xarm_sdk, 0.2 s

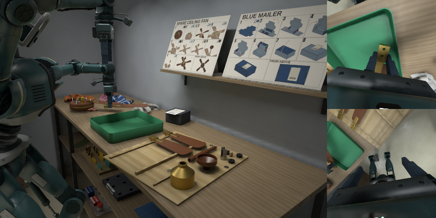R 405 -99 423, 0 0 -100, 0 -100 0, 110. L 350 345 135, 1 0 -100, 0 100 0, 25. Base. Camera 521 -1007 477, 10 96 -26, 99 -10 1
right.set_servo_cartesian([404.5, -99.2, 423.5, -179.9, 0.0, -0.1])
right.set_gripper_position(850)
left.set_servo_cartesian([349.8, 345.1, 134.6, -179.9, 0.4, -179.9])
left.set_gripper_position(197)
base.move(0.0, 0.0, 0.0)

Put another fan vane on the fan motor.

right.set_servo_cartesian([404.7, -99.5, 423.3, -180.0, 0.0, -0.1])
left.set_servo_cartesian([319.7, 404.7, 134.6, -180.5, 0.6, -170.7])
left.set_gripper_position(4)
base.move(0.0, -0.1, 0.0)
